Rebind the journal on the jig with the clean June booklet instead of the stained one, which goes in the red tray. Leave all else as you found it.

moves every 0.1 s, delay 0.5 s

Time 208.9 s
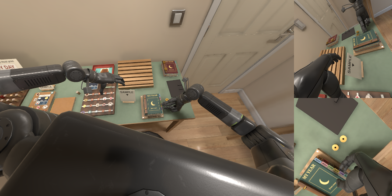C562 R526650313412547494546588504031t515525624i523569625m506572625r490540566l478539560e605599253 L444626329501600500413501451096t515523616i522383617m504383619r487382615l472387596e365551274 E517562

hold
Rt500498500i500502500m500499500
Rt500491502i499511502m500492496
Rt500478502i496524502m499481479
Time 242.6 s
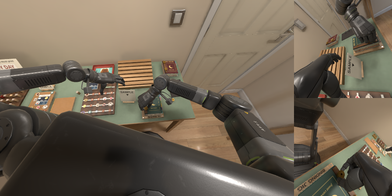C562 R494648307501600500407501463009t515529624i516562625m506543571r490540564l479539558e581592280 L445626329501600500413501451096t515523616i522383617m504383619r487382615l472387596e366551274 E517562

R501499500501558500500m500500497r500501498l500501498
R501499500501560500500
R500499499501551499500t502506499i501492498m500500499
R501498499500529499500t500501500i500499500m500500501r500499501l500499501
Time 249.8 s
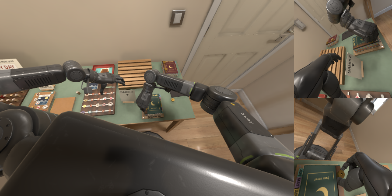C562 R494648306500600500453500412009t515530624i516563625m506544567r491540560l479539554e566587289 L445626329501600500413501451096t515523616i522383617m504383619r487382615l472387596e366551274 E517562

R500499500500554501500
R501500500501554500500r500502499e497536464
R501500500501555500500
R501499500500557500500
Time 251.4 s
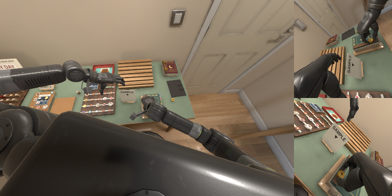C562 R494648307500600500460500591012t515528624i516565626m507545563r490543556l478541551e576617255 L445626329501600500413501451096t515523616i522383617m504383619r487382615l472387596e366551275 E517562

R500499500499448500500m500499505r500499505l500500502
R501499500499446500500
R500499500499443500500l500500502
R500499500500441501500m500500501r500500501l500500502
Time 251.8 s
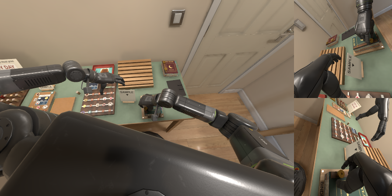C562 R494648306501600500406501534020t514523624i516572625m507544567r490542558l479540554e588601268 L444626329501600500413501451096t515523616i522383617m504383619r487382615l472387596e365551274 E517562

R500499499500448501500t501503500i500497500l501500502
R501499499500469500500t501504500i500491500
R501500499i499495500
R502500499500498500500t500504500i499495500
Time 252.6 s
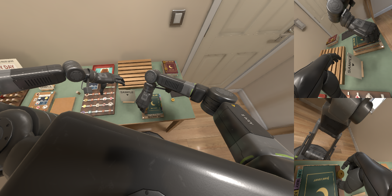C562 R494648306500600500450500413019t515523624i516571625m507543574r490540566l479539559e566587288 L445626329501600500413501451096t515523616i522383617m504383619r487382615l472387596e366551274 E517562

R501499500501528499500t500505499i501492498m500500498r500500498l500500499
R502500500501548499500t501510497i502488496m500500497r500500497l500500497e541510482
R502499499500557500500m500500497
R502499499500557501500t502511497i502488496m500500497r500500497l501500497
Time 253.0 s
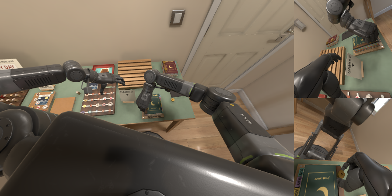C562 R494648306500600500454500411011t515527624i515564626m507543574r490540566l479539559e565587289 L445626329501600500413501452096t515523616i522383617m504383619r487382615l472387596e366551274 E517562

R501499500501555501500m500500497r500500497e532515472
R501499500501553501500m500500497l501501498
R501499499501551501500t503510498i501488497m500500497r500500497l500500498
R501499499500551501500e502530470
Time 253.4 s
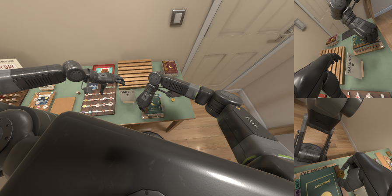C562 R494648307501600501426501433009t514529624i515563625m507543573r490540564l479539558e574590285 L445626329501600500413501451096t515523616i522383617m504383619r487382615l472387596e366551274 E517562

R501499499500553500500m500500497r500501497l500500498
R501499499501556500500
R501499499501559500500t504508498i502489497m500500497r499501498
R501499499501559500500t503507498i501490497m500501498r499501498l500501499
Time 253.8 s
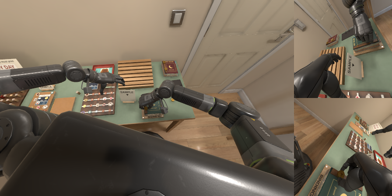C562 R494648307501600500400501505009t514529624i516563625m507543569r490540561l479540555e587596274 L445626329501600500413501451096t515523616i522383617m504383619r487382615l472387596e366551274 E517562

R501499499501545499500t503506499i501491498
R501499499501522499500t503505499i501492498r500501500
R502499499500506499500m500500501
Rt504505499i501493498l500500501
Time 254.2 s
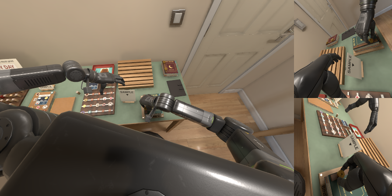C562 R494648307500600500431500572009t514530624i515563626m507543565r491541558l479540552e584609261 L445626329501600500413501451096t515523616i522383617m504383619r487382615l472387596e365551274 E517562

Rt503504499i500494498m500500502r500500501
Rt501502499i500497499m500500501
Rt499500500i500500501m500500499r500500499l500500499
Rt499499500i500501500r500500499
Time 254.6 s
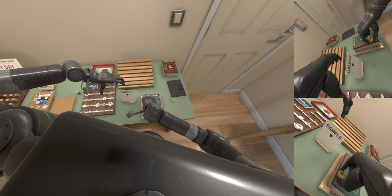C562 R494648307500600500483500599010t514529624i515563626m507544564r490542556l479541551e570620253 L445626329501600500413501451096t515523616i522383617m504383619r487382615l472387596e366551274 E517562

Rt500498500i500501500
Rt500497500i500501499
Rt500496500i500502499
Rt500493500i500508499m500501503r500500503l500500501
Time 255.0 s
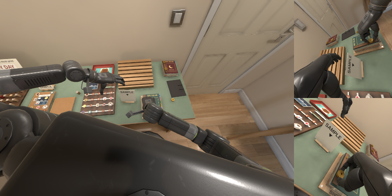C562 R494648307500600500485500599011t515529624i515564626m507544565r490542558l478541552e570620253 L445626329501600500413501451096t515523616i522383617m504383619r487382615l472387596e366551274 E517562

Rt501496500m500500506r500499504l501499505
Ri500504500r500499503l500499504
Rm499500506r500499506l500499503
R501498500i500499500m499499505l500500502
R501494500r500500504
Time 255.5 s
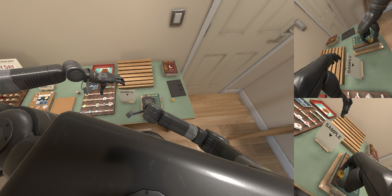C562 R494647307500600500485500599014t514526624i515567626m507544564r490542557l478541551e569620253 L445626329501600500413501451096t515523616i522383617m504383619r487382615l472387596e366551274 E517562

R506490503500498500500m500500502r500500502l501500502
R514487507500494500500
R529489513500486500500l500500502e536483508
R543493519500479500500
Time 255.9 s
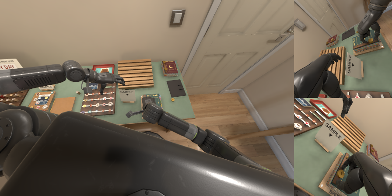C562 R494648307501600500485500599022t515522624i515573625m507544569r490541561l478540555e569620253 L445626329501600500413501451096t515523616i522383617m504383619r487382615l472387596e366551274 E517562

R555495525499474500500l500500501
R559497527499471501500
R559501527499472501500
R556507526500475501500l501499501
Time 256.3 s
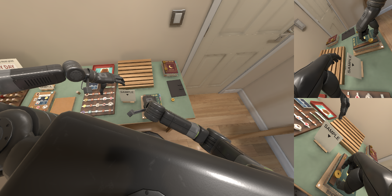C562 R497644308501600500481500598022t515522624i515573625m506544574r490540566l479540558e572619254 L445626329501600500413501451096t515523616i522383617m504383619r487382615l472387596e366551274 E517562

R552516524500479501500
R548526521500482501500
R538526516500487500500
R526520511501491500500
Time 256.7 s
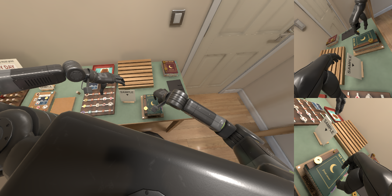C562 R516642317501600500449501586022t515522624i515573625m506544574r490540566l478540559e595606255 L445626329501600500413501451096t515523616i522383617m504383619r487382615l472387596e365551274 E517562

R514511505
R506504501500498500500
hold
hold
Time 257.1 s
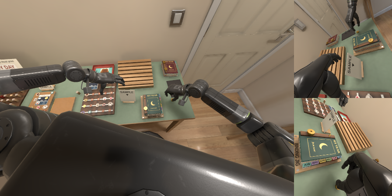C562 R535647326500600499426501568022t515522624i515573625m506544574r490540566l479539560e608594254 L444626329501600500413501451096t515523616i522383617m504383619r487382615l472387596e365551274 E517562

hold
hold
R500505499
R499512499t500504500i500495500m500500499r500500499l500500499
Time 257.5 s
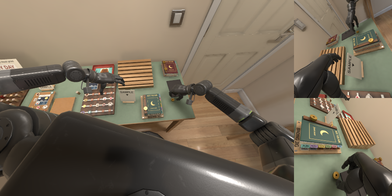C562 R545655330500600500419500559022t515522624i515573625m506544574r490540566l479539560e608593254 L444626329501600500413501451096t515523616i522383617m504383619r487382615l472387596e365551274 E517562

R499517499t500500501i500499500m500500501r499500500
R500518500t500503500i500496500m500499500
R501515500501500501500t500498500i500501500m500500501r500500501
R501510499t500503500i500498500
Rt500504500i500495500
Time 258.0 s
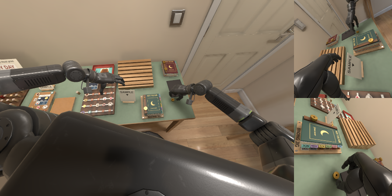C562 R545655330500600500419500559022t515522624i515573625m506544574r490540566l479539560e608594254 L444626329501600500413501451096t515523616i522383617m504383619r487382615l472387596e365551274 E517562

Ri500495500
R501500500t500505500i500495500l500500501
Rt500501500i500499500
Rt500505499i500495499m500500499r500500499l500501500
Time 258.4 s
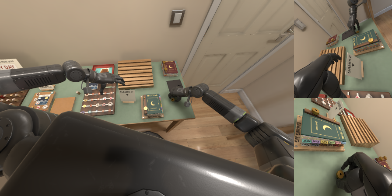C562 R545662330500600500419500559018t515524624i515570625m506543574r490540566l479539559e606597254 L444626329501600500413501451096t515523616i522383617m504383619r487382615l472387596e365551274 E517562

Rt501510497i501490497m500500497r500500497l501500497
Rt500512497i501488497l501500497
Ri501490497m500500497r500500497l501500497
R500496499m500500497r500500497l501500497
